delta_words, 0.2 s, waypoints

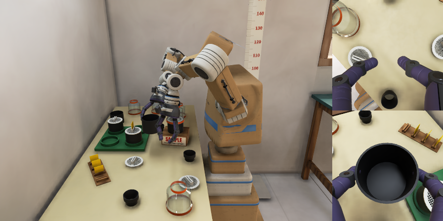R -94 476 1078, -35 68 -64, -87 0 48, 80, tips 0 -50 146, 0 47 147. L -22 479 881, -19 95 -23, -77 0 63, 30, tips 0 23 146, 0 -23 146. Base. Camera 1431, -2 37 93, 100 4 0

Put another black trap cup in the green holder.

R left 5 up 12 away 13 cw 2 close 15t500518499i500473496 L left 1 down 4 near 8 tipnear 1 ccw 4 tipright 1t500500500i500500500 B500500500
